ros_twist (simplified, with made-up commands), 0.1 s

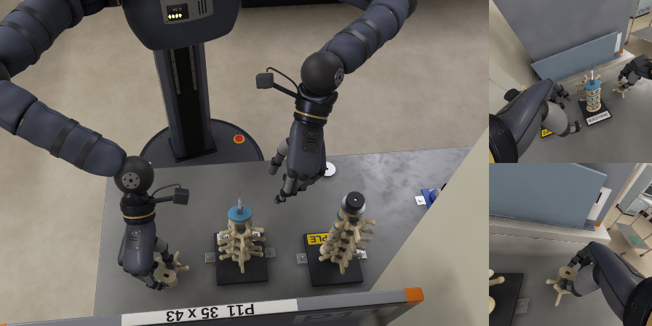R 657 -214 53, 21 27 -94, 80 -61 0, 14, tips 15 26 124, 15 66 125, 7 45 63, -10 42 56, -22 41 51. L 615 34 208, -7 -36 -93, -98 21 0, 31, tips 15 -15 124, 15 -79 126, 6 -44 74, -10 -40 66, -22 -40 59. Base. Camera 1014 -174 926, -53 19 -82, 33 94 1

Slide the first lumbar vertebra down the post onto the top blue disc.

right_twist: {linear: {x: -0.019, y: -0.011, z: 0.001}, angular: {x: 0.00, y: -0.01, z: -1.12}}
right_gripper: {position: 0.000}
right_thumb: {thumb_x: 0.000, thumb_y: 0.000, thumb_z: 0.000}
right_index: {index_x: 0.000, index_y: 0.000, index_z: 0.000}
right_middle: {middle_x: 0.000, middle_y: 0.000, middle_z: 0.000}
right_ring: {ring_x: 0.000, ring_y: 0.000, ring_z: 0.000}
right_little: {little_x: 0.000, little_y: 0.000, little_z: 0.000}
left_twist: {linear: {x: -0.124, y: 0.183, z: -0.120}, angular: {x: 0.36, y: -0.07, z: 0.19}}
left_gripper: {position: 0.032}
left_thumb: {thumb_x: 0.000, thumb_y: 0.000, thumb_z: 0.000}
left_index: {index_x: 0.000, index_y: 0.000, index_z: 0.000}
left_middle: {middle_x: 0.000, middle_y: 0.000, middle_z: 0.000}
left_ring: {ring_x: 0.000, ring_y: 0.000, ring_z: 0.000}
left_little: {little_x: 0.000, little_y: 0.000, little_z: 0.000}
cmd_vel: {linear: {x: 0.000, y: 0.000}, angular: {z: 0.00}}
